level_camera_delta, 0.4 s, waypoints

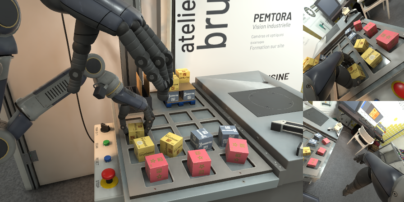R -48 117 287, 0 100 0, 100 0 -4, 96, tips 15 -12 123, 21 106 124, 4 106 125, -13 107 122, -28 104 102. L -57 402 616, 0 100 0, -99 0 -12, 46, tips 15 -15 124, 21 -77 126, 4 -76 125, -12 -78 122, -28 -80 109. Base. Camera 1157, -1 44 90, 100 2 0

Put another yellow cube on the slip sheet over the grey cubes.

R500500500500500500500 L501485500500500500482t501482497i499509499m500505499r500506499l500507500 B500500500
